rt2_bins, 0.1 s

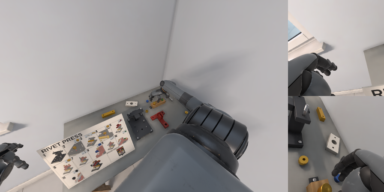R 459 -541 863, 0 1 -100, 87 50 1, 44, tips 17 17 123, 26 77 125, 6 77 125, -15 77 121. L 557 267 1057, 1 -1 -100, -98 -18 0, 96, tips 17 13 122, 29 -106 123, 6 -107 125, -18 -107 121. Base. Head -44 47. Camera 107 -56 1548, 49 -48 -73, -70 -71 0

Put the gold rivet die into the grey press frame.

0 127 129 124 128 128 128 139 128 128 128 128 128 128 128 128 128 128 128 128 128 128 128 128 128 128 0 128 128 128 128 128 128 128 128 128 128 128 128 128 128 128 128 128
